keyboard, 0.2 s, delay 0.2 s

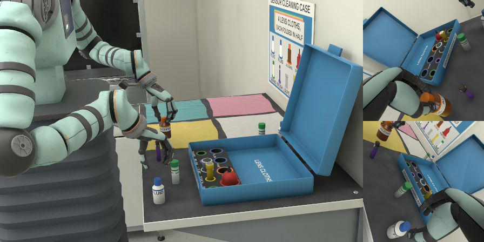R -97 479 1017, 1 100 0, 86 -1 52, 38, tips 12 14 105, 18 64 106, 4 64 105. L -87 469 1320, 0 100 -1, -91 0 41, 14, tips 12 -25 105, 19 -52 106, 3 -54 105. Base. Camera 591, -2 34 94, 100 7 0

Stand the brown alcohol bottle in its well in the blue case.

L> d24 r1 s28 e1 x14
